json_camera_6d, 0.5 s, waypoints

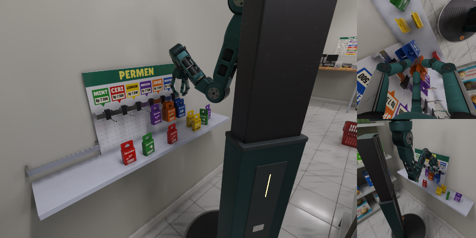R 13 -154 989, -1 84 54, -29 51 -81, 26, tips 0 -21 152, 19 11 152, -18 11 152. Base. Camera 508, -3 -92 -38
{"arm": {"position": [0.013, -0.154, 0.989], "rotation": [0.957, 0.167, -0.237, -0.290, 0.512, -0.809], "gripper": 0.026, "thumb": [0.000, -0.021, 0.152], "index": [0.019, 0.011, 0.152], "middle": [-0.018, 0.011, 0.152]}, "base": [0.000, 0.000, 0.000]}

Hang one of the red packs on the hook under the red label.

{"arm": {"position": [0.016, -0.140, 0.965], "rotation": [0.944, 0.282, -0.169, -0.293, 0.490, -0.821], "gripper": 0.026, "thumb": [0.000, -0.021, 0.152], "index": [0.019, 0.011, 0.152], "middle": [-0.018, 0.010, 0.152]}, "base": [0.000, 0.000, 0.000]}
